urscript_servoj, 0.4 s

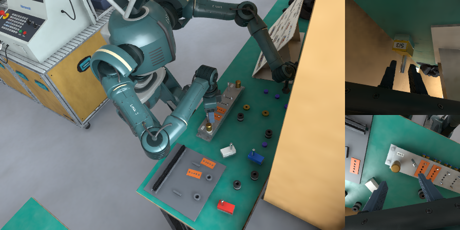R joints 71 32 -80 121 -104 98 57, 349 -82 131, 1 0 -100, -50 87 0, 65. L joints 79 23 -119 61 -143 84 124, 628 361 63, 39 79 -47, -90 44 0, 26. Torso joints 391. Base. Camera 670 -675 961, -43 48 -76, 86 49 -17
servoj([1.2465, 0.5635, -1.3959, 2.1138, -1.8169, 1.7070, 0.9870]) # right
rq_move(105) # right
servoj([1.3846, 0.4036, -2.0712, 1.0569, -2.4917, 1.4591, 2.1723]) # left
rq_move(194) # left
set_torso([0.391])
set_base([0.000, 0.000, 0.0000])

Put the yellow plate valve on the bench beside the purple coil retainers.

servoj([1.2469, 0.9653, -1.3762, 2.1946, -1.7659, 1.6150, 0.1497]) # right
servoj([1.3769, 0.4171, -2.0723, 1.0145, -2.4980, 1.4121, 2.1490]) # left
set_base([0.000, 0.000, 0.0002])
